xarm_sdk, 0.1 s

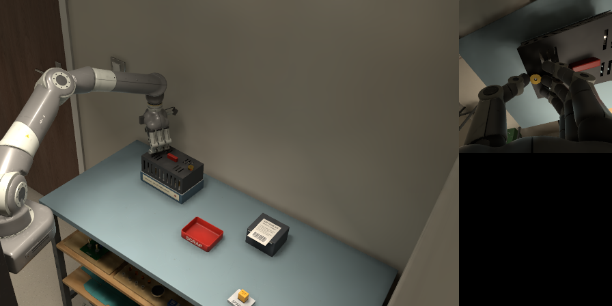R 758 -90 157, -1 -1 -100, -58 -81 2, 21, tips 0 -23 176, 30 21 178, 0 21 178, -30 21 178. Base. Camera -629 -861 1272, 77 25 -58, 37 -93 9
arm.set_servo_cartesian([758.0, -90.4, 157.0, 178.9, 0.1, -35.5])
arm.set_gripper_position(117)
arm.move_thumb(0.0, -23.2, 175.9)
arm.move_index(30.3, 20.6, 178.2)
arm.move_middle(0.0, 21.0, 178.4)
arm.move_ring(-30.3, 20.5, 178.3)
base.move(0.0, 0.0, 0.0)

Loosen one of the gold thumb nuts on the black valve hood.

arm.set_servo_cartesian([758.1, -90.3, 157.8, 178.9, 0.1, -25.5])
arm.set_gripper_position(19)
arm.move_thumb(0.0, -12.2, 171.9)
arm.move_index(30.3, 15.6, 176.2)
arm.move_middle(0.0, 15.0, 176.4)
arm.move_ring(-30.3, 15.5, 176.3)
